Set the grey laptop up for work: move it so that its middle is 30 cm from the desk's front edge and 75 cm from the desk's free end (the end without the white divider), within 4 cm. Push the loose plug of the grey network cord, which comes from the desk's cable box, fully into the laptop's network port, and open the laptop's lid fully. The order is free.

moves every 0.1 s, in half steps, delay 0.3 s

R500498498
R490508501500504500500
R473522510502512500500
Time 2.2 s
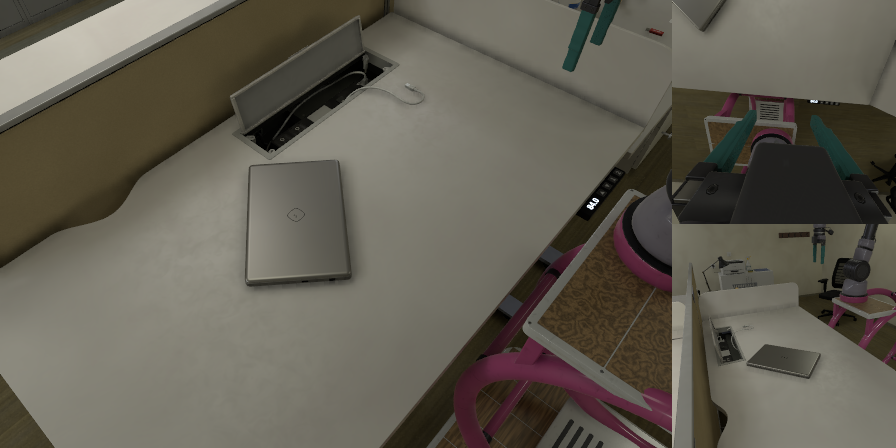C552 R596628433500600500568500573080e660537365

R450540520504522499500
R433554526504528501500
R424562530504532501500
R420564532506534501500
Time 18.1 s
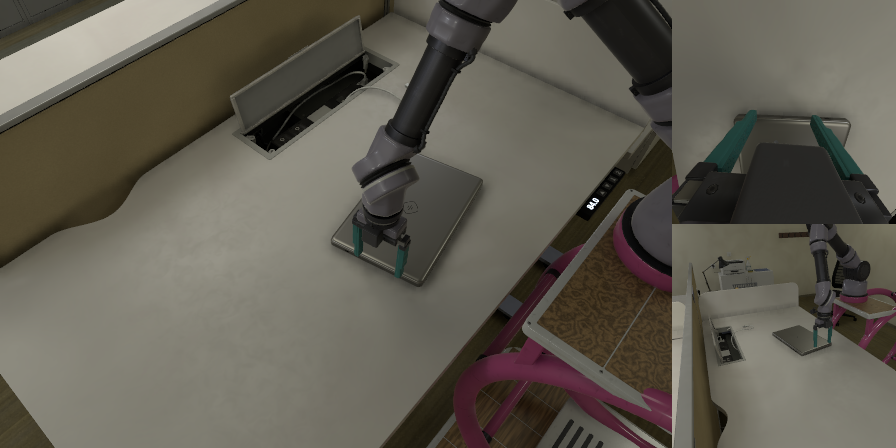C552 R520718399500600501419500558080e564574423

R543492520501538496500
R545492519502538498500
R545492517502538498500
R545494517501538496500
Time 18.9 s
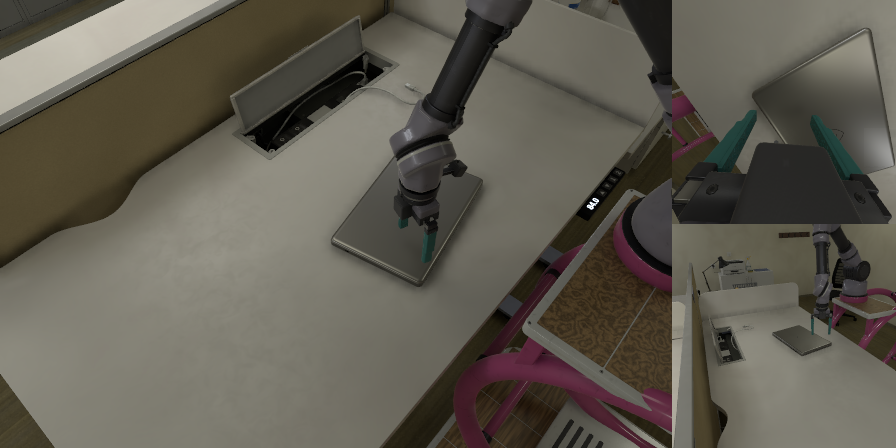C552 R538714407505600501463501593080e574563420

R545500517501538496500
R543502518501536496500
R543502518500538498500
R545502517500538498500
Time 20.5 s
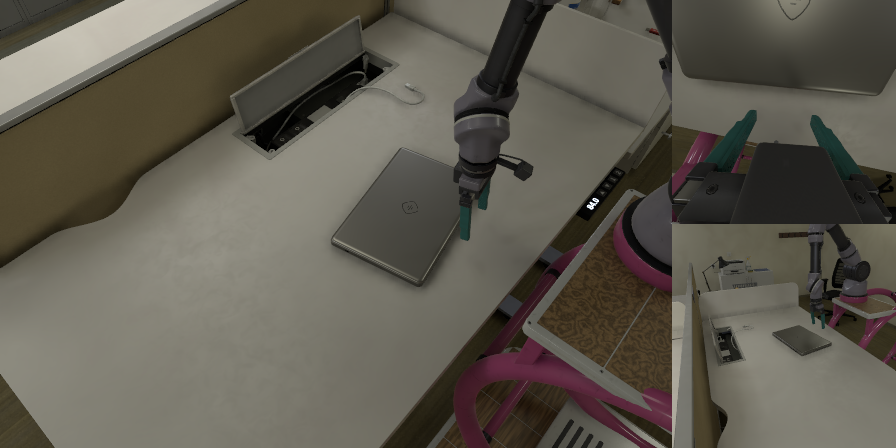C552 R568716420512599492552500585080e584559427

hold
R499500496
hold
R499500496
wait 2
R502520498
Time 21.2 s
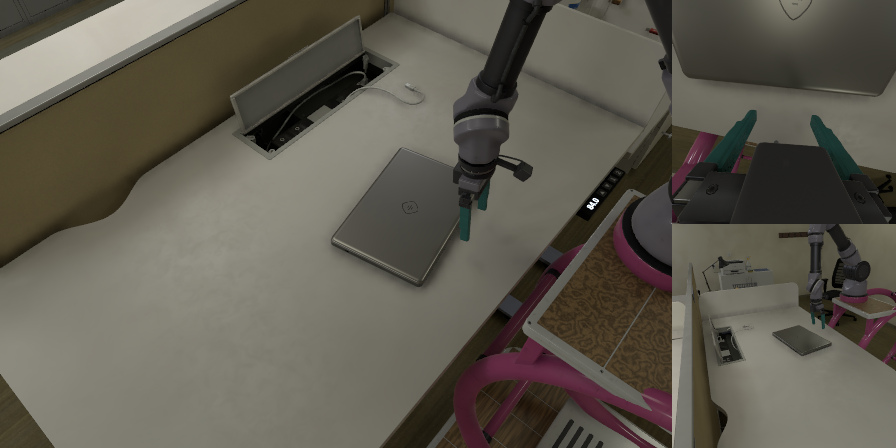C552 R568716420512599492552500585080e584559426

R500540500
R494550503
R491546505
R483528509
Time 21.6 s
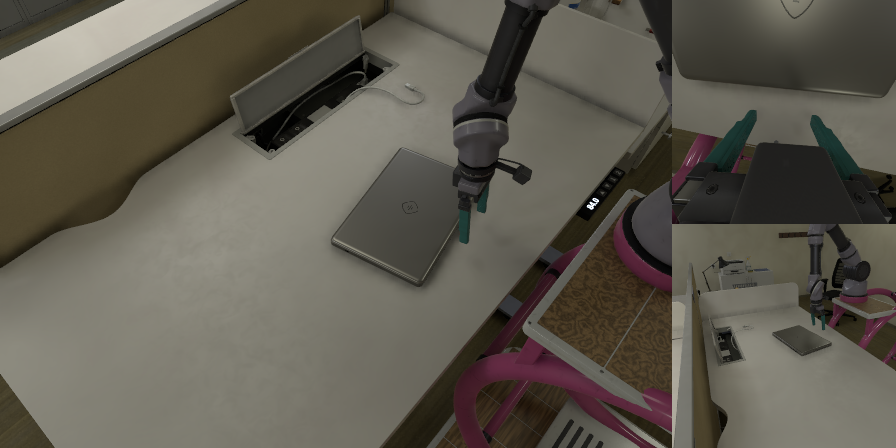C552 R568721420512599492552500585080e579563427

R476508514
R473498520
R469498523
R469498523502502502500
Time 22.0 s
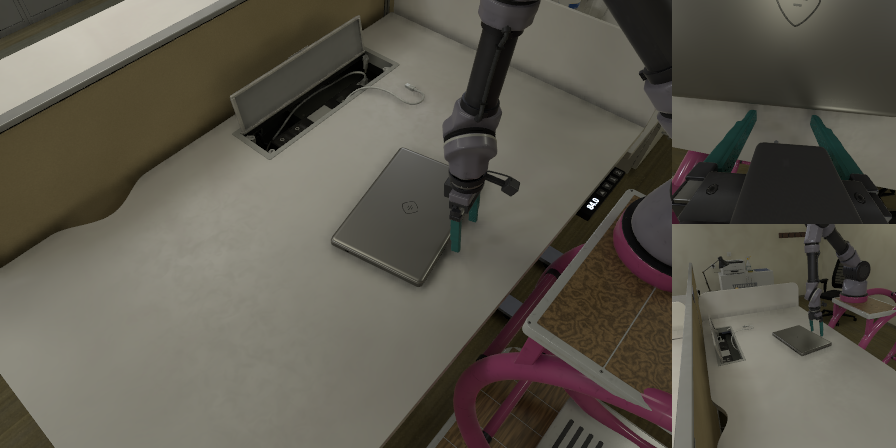C552 R565728422512599492552500585080e573569429

R469498523e504506516
R478500517e504504512
Re500502502
hold
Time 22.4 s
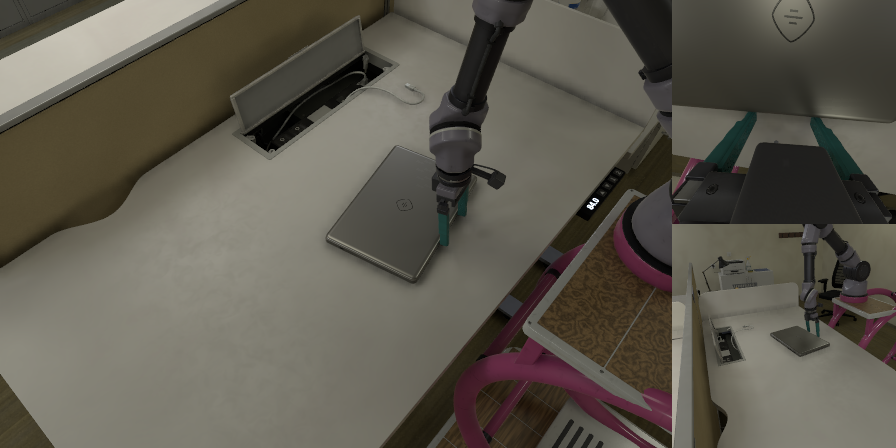C552 R559728427513599492553500585080e575570433

hold
R509486493
R519470489
R515448506500500502500
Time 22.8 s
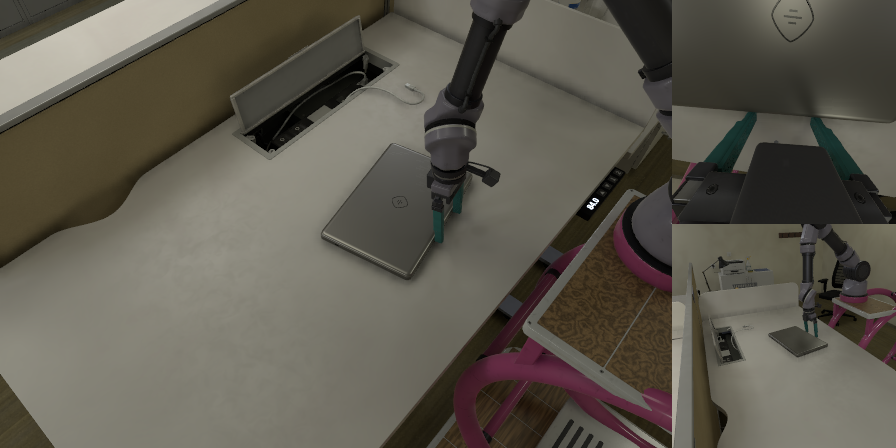C552 R558728427512599492553500585080e575571434

R503436532501500504500
R495452563503500506500
R493478588505500505500
R491492602505502505500
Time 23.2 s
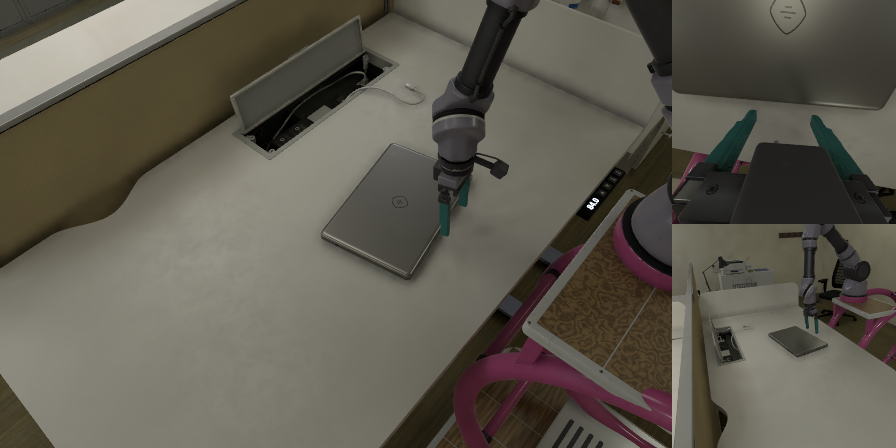C552 R560720428511599493553500585080e580565433

R491494602505502507500
R491494602505502507500
R489492603505500507500
R489492603505500507500
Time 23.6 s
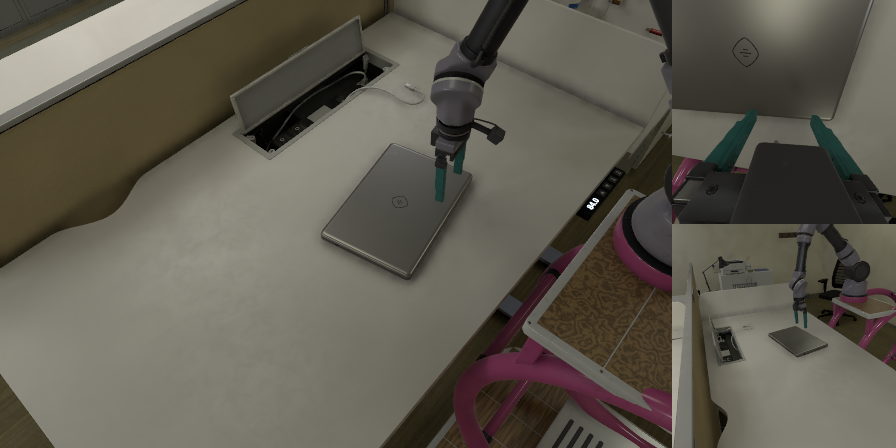C552 R558715450506600496554500584080e592563441

R489492601505502509500
R491492600507502509500
R491492600507500507500
R491492600505500507500
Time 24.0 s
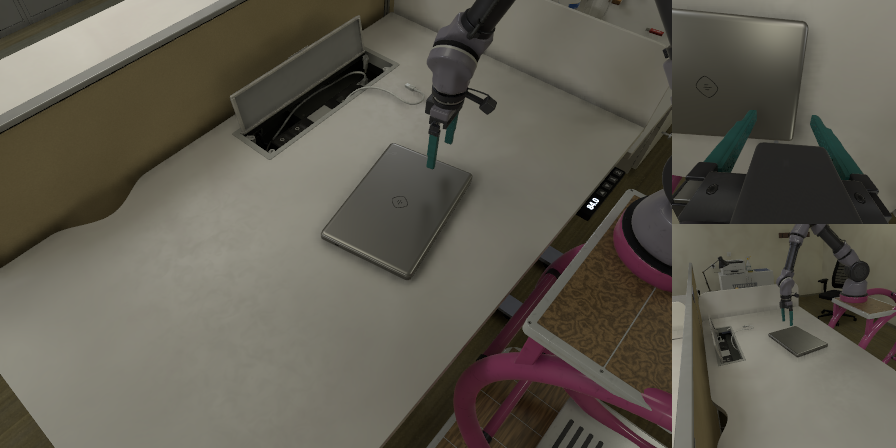C552 R556714470501600499554500584080e598566449

R491492602505502507500
R491490602505502507500
R489492601505500507496
R489494601505500509500
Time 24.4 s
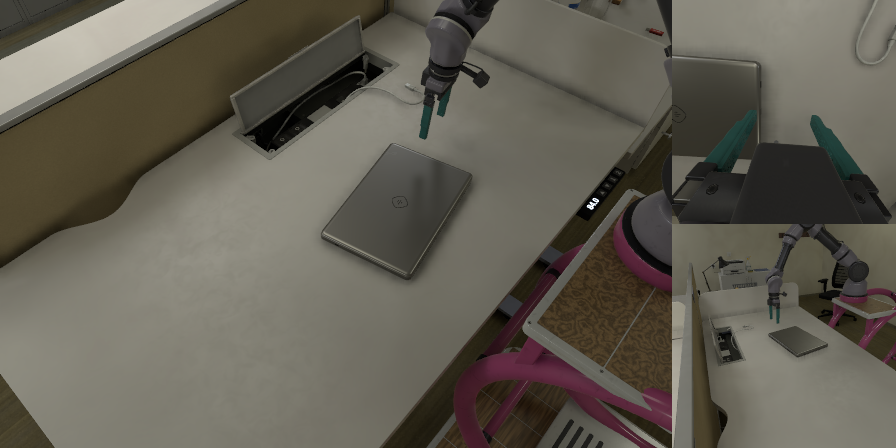C552 R554713495495600503555500584080e605572459

R489498601507502509485
R491504602507502507500
R491508599505502507485
R490512595505500507500
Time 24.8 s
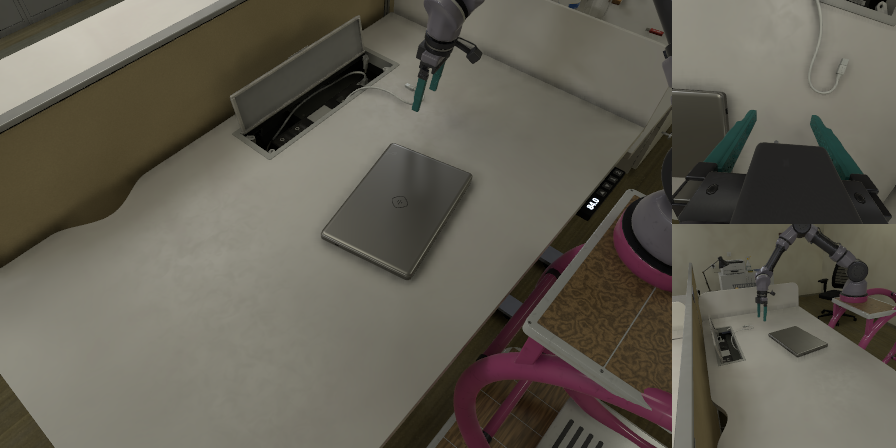C552 R552712518489599507555500583065e610580468

R491514586507500507494
R494514566505502505500e511548531
R496508543505502505500
R497502521
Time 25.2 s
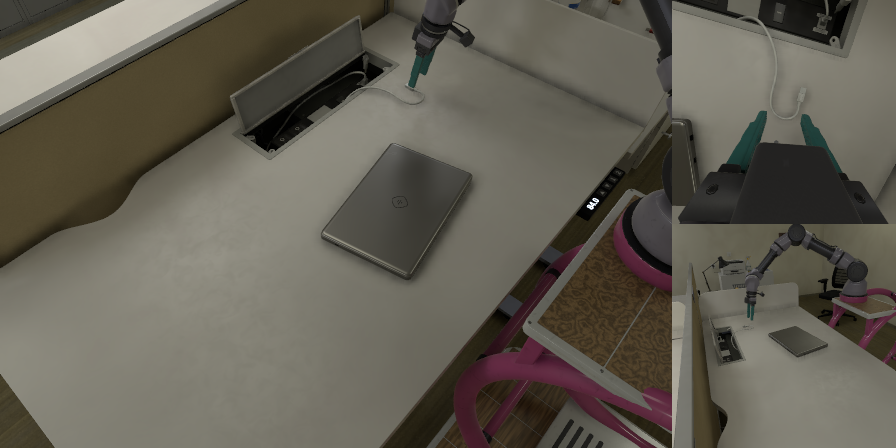C552 R550715536485598509556500583044e611589475

hold
hold
R502496498500500500500
hold
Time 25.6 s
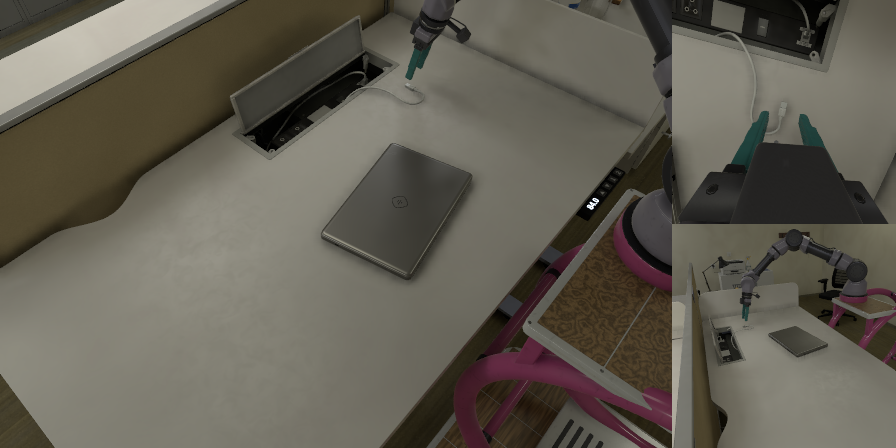C552 R549717545483598512556500583044e613597479

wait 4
R497496496
hold
hold
R502496498
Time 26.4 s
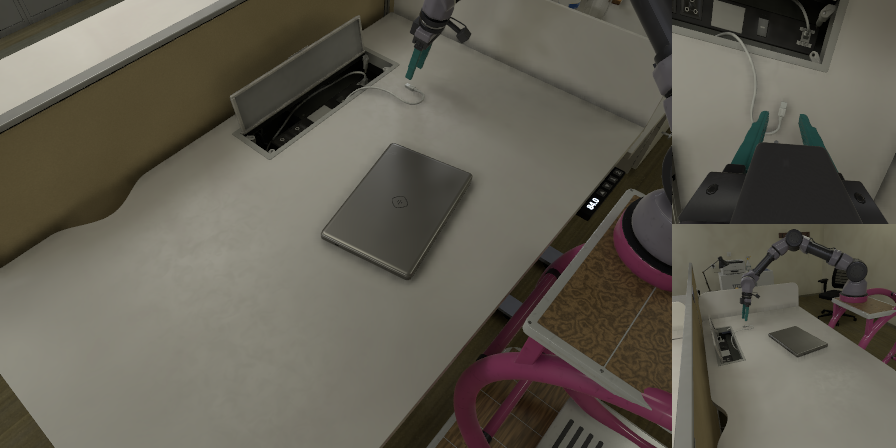C552 R549717545483598512556500583044e613597479

hold
R501504496500502500495
R501516496500508500500
R501528494500514500488
R501532494500518500500
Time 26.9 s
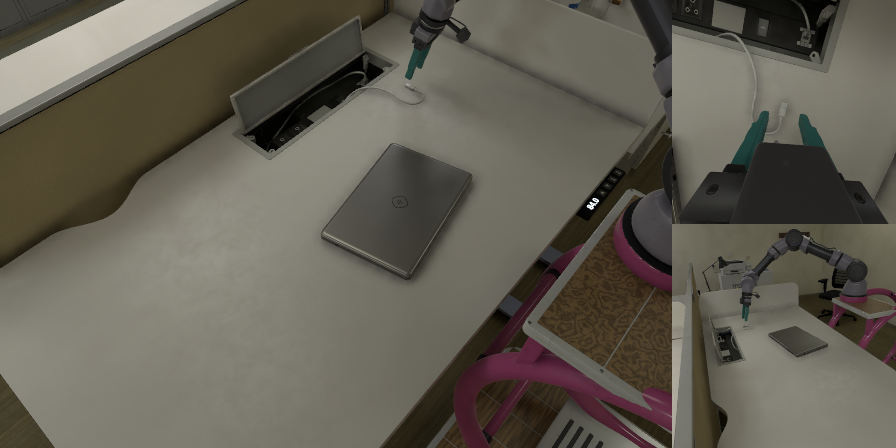C552 R549717545483598512557500582044e613597479

R501532494502516500484
R499528496502510500500
R502522498500506500500
R502516498
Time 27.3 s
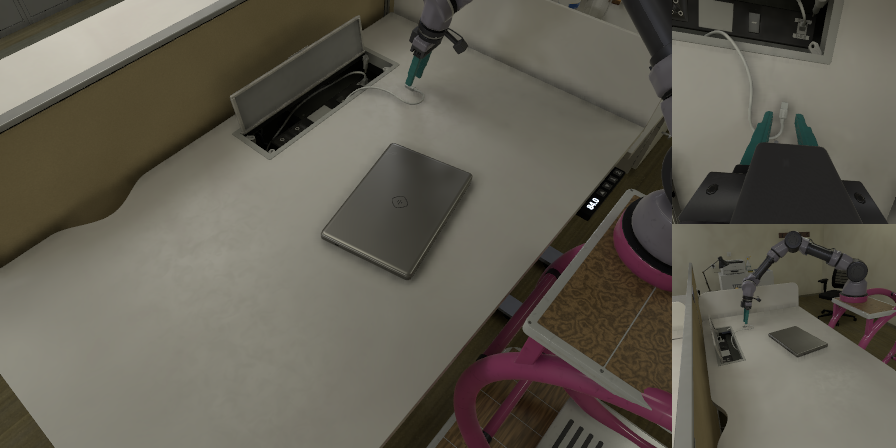C552 R549724544484598514566500575028e609600479

R499510496
hold
R500498498500500500497
R502496498500500500472
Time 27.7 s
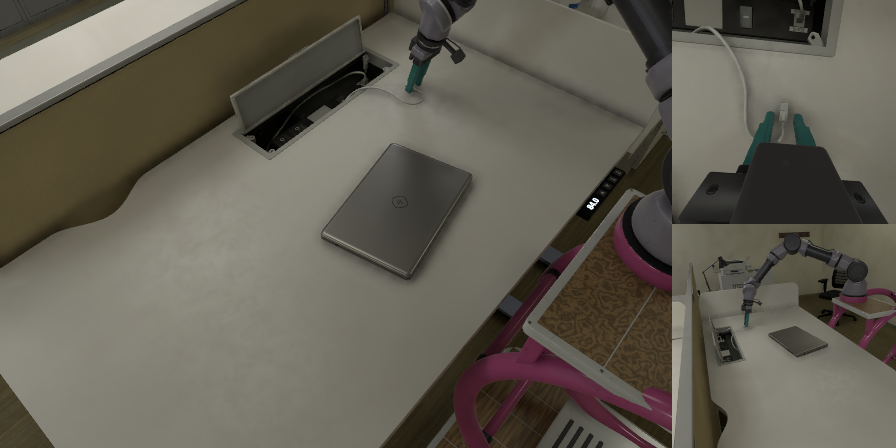C552 R549729544485598514568500573028e608602480

hold
hold
hold
hold
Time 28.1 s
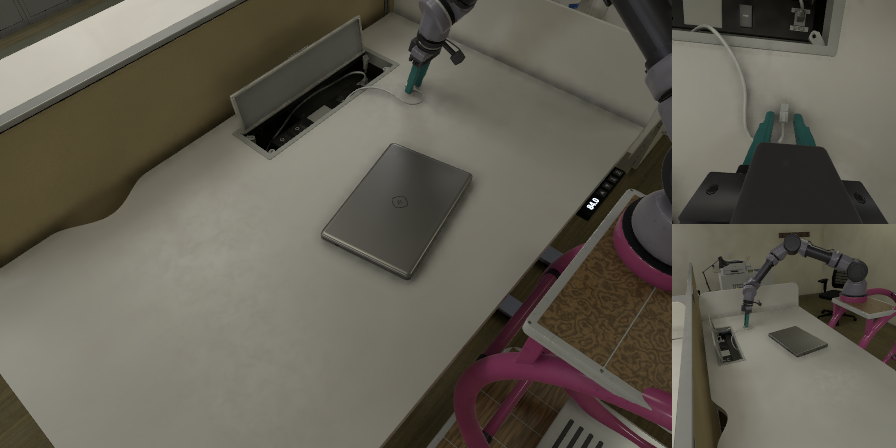C552 R550729544485598514568500574028e608603480

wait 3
R499474496502498500500
R499454492502492500500
R500456484500480500500
R502478473498470500500
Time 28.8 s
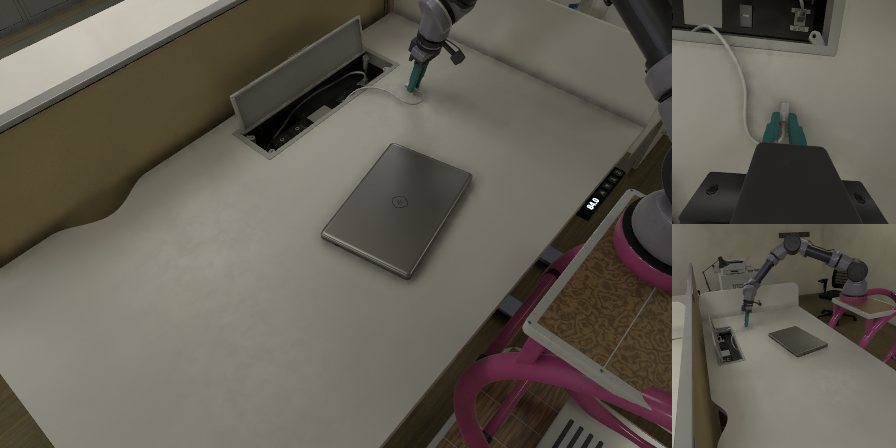C552 R550729544485598514568500574012e608603480

R503490469500466500500
R499494468500464500500
R499496468500464500500
R501498467500462500500
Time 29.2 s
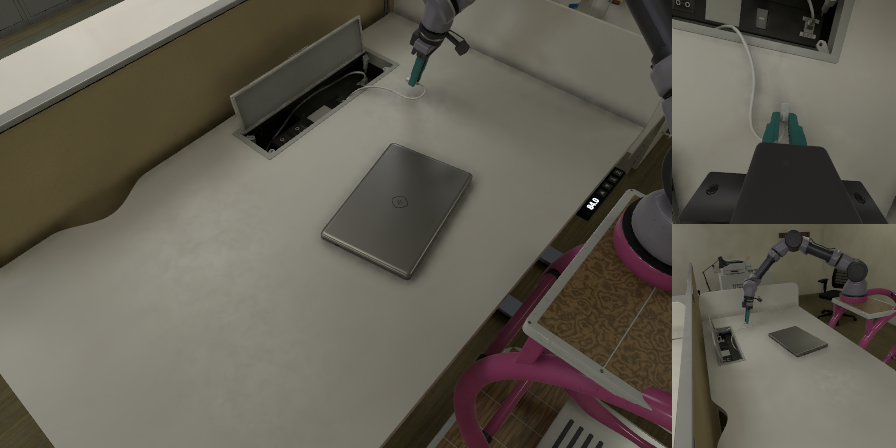C552 R550722541483598512557500582012e612597479

R501498467500462500500
R501496467500464500500
R503496467498464500500
R501496467498464500500
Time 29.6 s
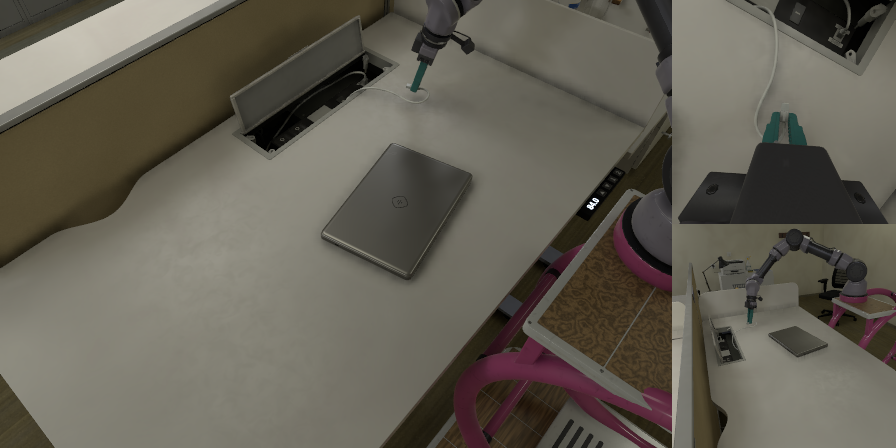C552 R550722534480598506530500596012e618597480

R501498469500464500500
R501498467500464500500
R501496467500462500500
R503496469500464500500
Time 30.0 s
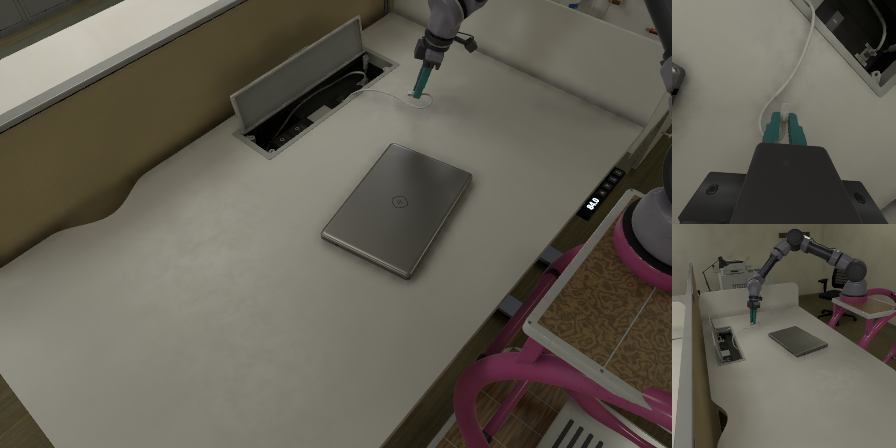C552 R550722527479598500503500600012e622597481

R503496469500464500500e517508506
R501498467500464500500e515508506
R503498469500464500500e513506504
R501496467500462500500e509506503
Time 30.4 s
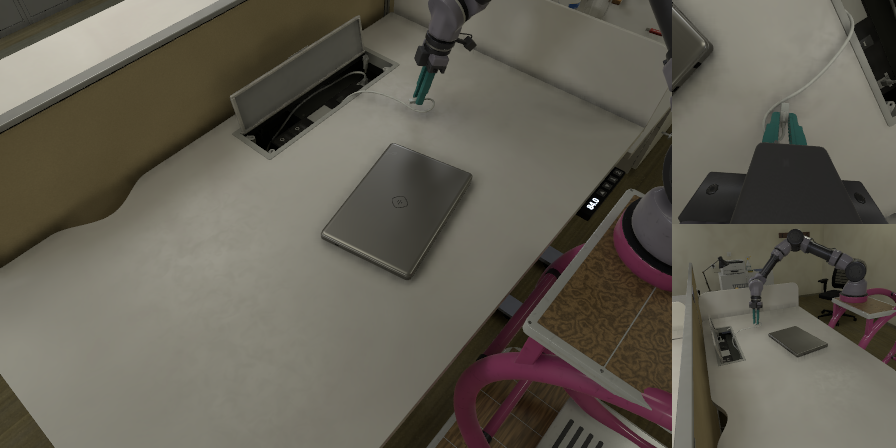C552 R550722521480598495475500597012e625598482

R503496467500464500500e507504503
R503498467500464500500e505504503
R503498469500464498500e505504503
R503498469500464500500
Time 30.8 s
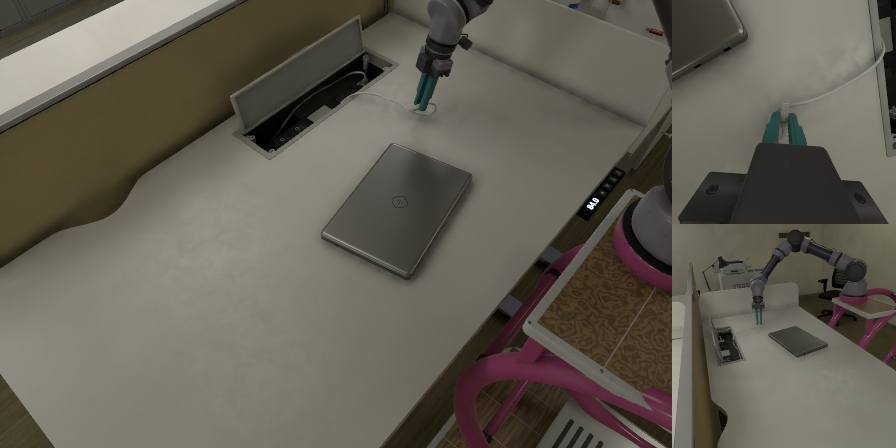C552 R551722515482598489450500586012e628599483

R503496469500464500500
R503500469500464500500
R497510464500468500500
R492520463500476500500
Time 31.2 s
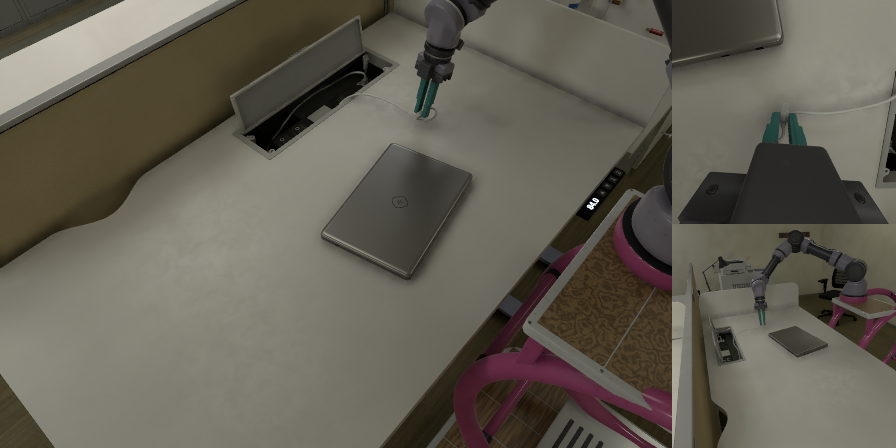C552 R551722509485598486431500572012e628599483

R487524466500486500500
R485524468
R483514468
R481504468
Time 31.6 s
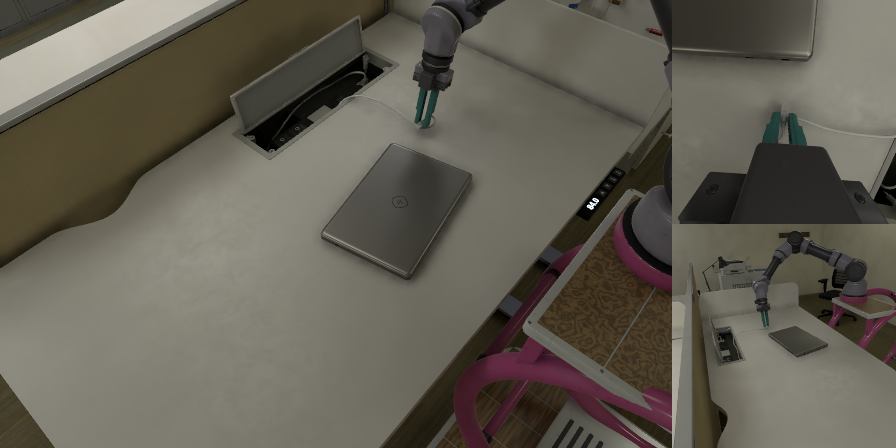C552 R550725501489598482415500553012e626601484

R483500468
R486498472
R491498483
R497498492
